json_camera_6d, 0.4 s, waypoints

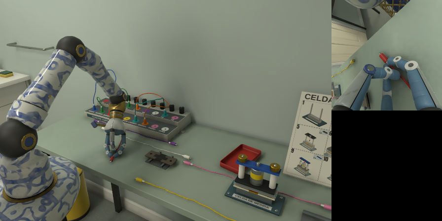R -215 179 1107, -2 94 -35, 9 35 93, 11, tips 0 21 120, 9 5 146, -8 5 145. Base. Camera 626, -5 -91 -41
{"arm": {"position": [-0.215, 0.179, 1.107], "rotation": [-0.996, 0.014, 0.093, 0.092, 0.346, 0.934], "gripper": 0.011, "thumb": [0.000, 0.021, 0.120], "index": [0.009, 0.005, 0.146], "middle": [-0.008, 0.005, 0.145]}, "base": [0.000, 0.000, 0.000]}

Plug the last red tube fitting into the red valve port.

{"arm": {"position": [-0.215, 0.181, 1.107], "rotation": [-0.996, 0.014, 0.093, 0.092, 0.347, 0.933], "gripper": 0.005, "thumb": [0.000, 0.021, 0.120], "index": [-0.005, 0.000, 0.136], "middle": [0.005, 0.000, 0.136]}, "base": [0.000, 0.000, 0.000]}
